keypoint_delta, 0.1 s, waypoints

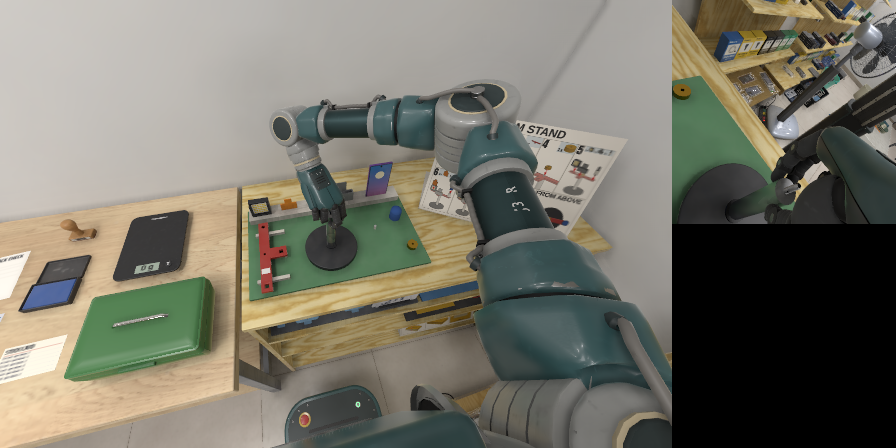R -15 477 378, 0 100 1, 56 0 -83, 19, tips 15 29 124, 24 63 125, 7 63 124, -10 40 63, -21 39 57. Base. Head -13 53. Camera 632, 0 80 60, 100 0 0

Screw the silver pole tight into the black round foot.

R501500500522500492478500509t501509498i499495499m500497499r500500496l501501497 B500500500 E504500
